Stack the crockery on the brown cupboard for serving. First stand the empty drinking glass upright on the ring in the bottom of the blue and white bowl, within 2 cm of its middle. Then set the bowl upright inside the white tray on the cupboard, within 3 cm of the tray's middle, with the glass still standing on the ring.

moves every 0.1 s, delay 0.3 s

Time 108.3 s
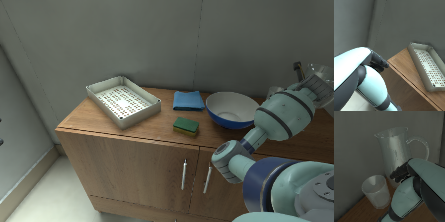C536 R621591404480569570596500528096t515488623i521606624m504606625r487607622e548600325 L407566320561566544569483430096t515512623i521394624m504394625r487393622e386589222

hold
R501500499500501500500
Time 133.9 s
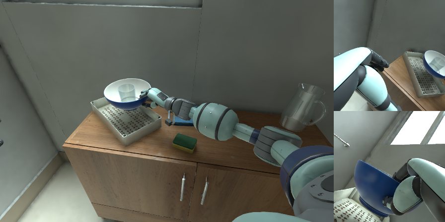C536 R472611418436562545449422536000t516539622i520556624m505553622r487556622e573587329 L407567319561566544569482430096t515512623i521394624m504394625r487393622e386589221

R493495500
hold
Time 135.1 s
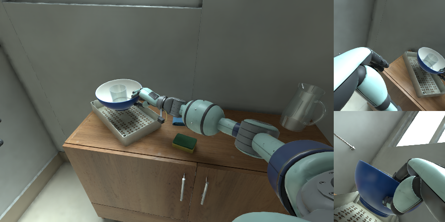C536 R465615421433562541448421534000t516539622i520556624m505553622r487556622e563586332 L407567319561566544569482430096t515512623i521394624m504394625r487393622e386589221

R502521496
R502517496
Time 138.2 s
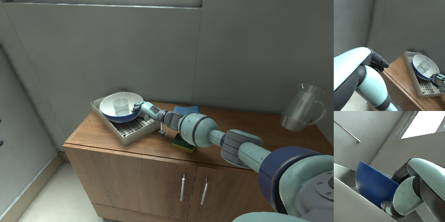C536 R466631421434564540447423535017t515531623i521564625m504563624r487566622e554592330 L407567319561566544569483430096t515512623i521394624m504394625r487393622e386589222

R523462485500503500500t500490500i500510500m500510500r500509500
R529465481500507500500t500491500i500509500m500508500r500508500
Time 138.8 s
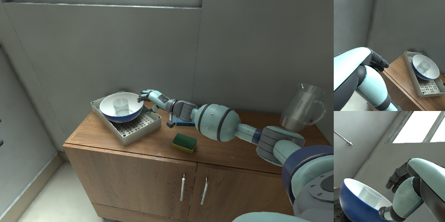C536 R477611414438565545449424539042t515519624i521575625m504575625r487576622e577587328 L407566319561566544569483430096t515512623i521394624m504394625r487393622e386589222

R511491492500503500500
hold
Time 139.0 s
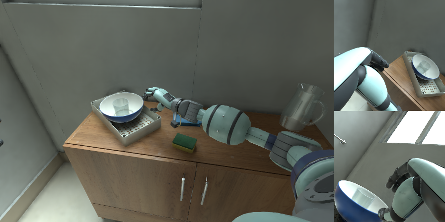C536 R483607411441564549451423542044t515517624i521576625m504576625r487577622e585588323 L407566319561566544569483430096t515512623i521394624m504394625r487393622e386589222

hold
hold
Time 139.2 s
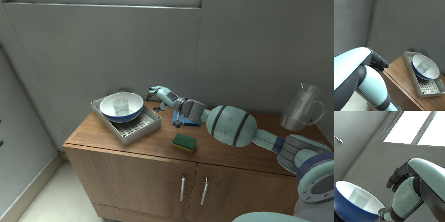C536 R487604409443565551453424544044t515517624i521576625m504576625r487577622e590589320 L407566319561566544569483430096t515512623i521394624m504394625r487393622e386589222

hold
hold
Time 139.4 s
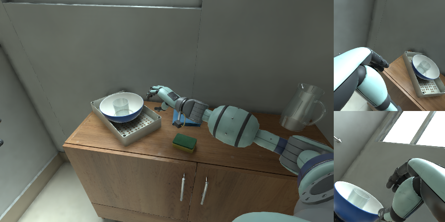C536 R487604408443564551453424544044t515517624i521576625m504576625r487577622e590589319 L407566319561566544569483430096t515512623i521394624m504394625r487393622e386589222

hold
R501500497
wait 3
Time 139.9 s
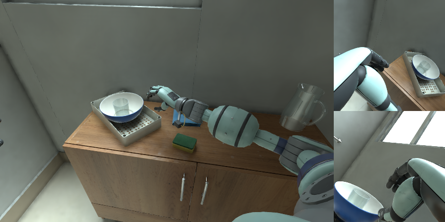C536 R487604408443564551453424544044t515517624i521576625m504576625r487577622e590589319 L407566319561566544569483430096t515512623i521394624m504394625r487393622e386589222

hold
hold
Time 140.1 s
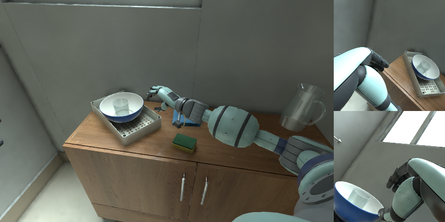C536 R487604408443564551453424544044t515517624i521576625m504576625r487577622e590589319 L407566319561566544569483430096t515512623i521394624m504394625r487393622e386589222

hold
hold
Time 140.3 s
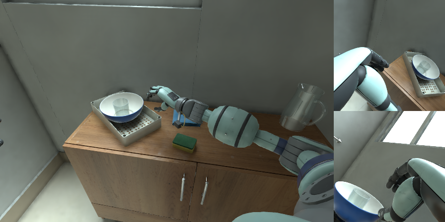C536 R487604408443564551453424544044t515517624i521576625m504576625r487577622e590589319 L407566319561566544569483430096t515512623i521394624m504394625r487393622e386589222

hold
hold
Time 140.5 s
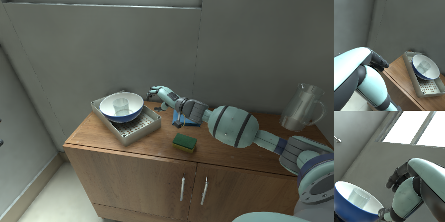C536 R487604408443564551453424544044t515517624i521576625m504576625r487577622e590589319 L407566319561566544569483430096t515512623i521394624m504394625r487393622e386589222

hold
hold
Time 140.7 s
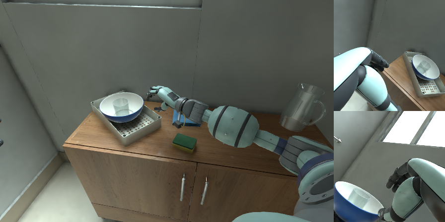C536 R487604408443564551453424544044t515517624i521576625m504576625r487577622e590589319 L407566319561566544569483430096t515512623i521394624m504394625r487393622e386589222

done
